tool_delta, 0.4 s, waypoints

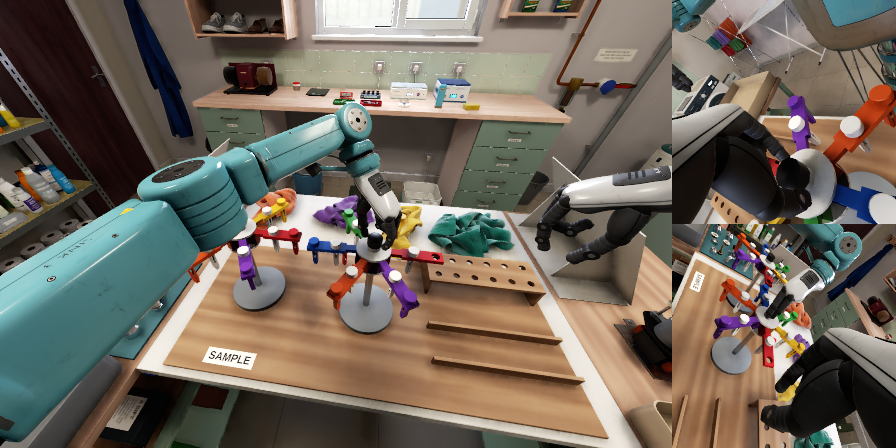R 322 259 245, 0 100 0, -76 0 65, 9, tips 15 29 124, 15 64 125, 6 43 74. L 81 355 366, 0 100 0, -69 0 72, 22, tips 16 -21 124, 15 -72 125, 7 -43 70. Base. Head 8 41. Camera 630, 0 65 76, 100 0 0

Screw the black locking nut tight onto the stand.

R500500500500500500499t500500500i500501500m500500500 L500500501500500440501t500500500i500499500m500500504 B500500500
